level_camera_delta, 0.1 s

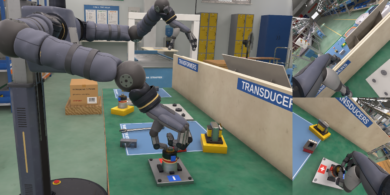R 69 297 621, 0 100 0, 100 0 -2, 7, tips 17 31 106, 18 62 108, 6 44 73, -10 41 65, -22 39 58. L 175 74 1304, 0 100 0, -100 0 2, 96, tips 15 12 123, 21 -106 124, 4 -106 125, -13 -107 122, -28 -104 102. Base. Camera 358, 1 24 97, 100 -2 0

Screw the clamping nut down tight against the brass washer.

R500500500500500500498t500503500i500497500m499500501r500500501l501500501 L500500500 B500500500
